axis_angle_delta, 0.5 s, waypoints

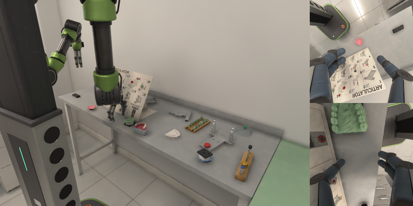R 402 15 35, -3 0 -100, -99 12 3, 78, tips 0 -48 145, 12 47 147, -12 47 147. L 427 319 332, 0 0 -100, 71 71 0, 74, tips 0 46 146, 12 -45 147, -12 -45 147. Base. Camera -476 -740 639, 80 44 -41, 49 -87 0

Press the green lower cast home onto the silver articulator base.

right position: 0.0 -0.1 0.9; rotation: -0.16 0.18 -0.97 0.6; gripper: 7.1; thumb: 0.0 0.5 0.0; index: 0.0 -0.4 0.0; middle: 0.0 -0.3 0.0
left position: 0.0 0.0 0.0; rotation: -0.92 0.28 0.28 0.6; gripper: 7.4; thumb: 0.0 0.0 0.0; index: 0.0 0.0 0.0; middle: 0.0 0.0 0.0
base: 0.0 0.0 0.0
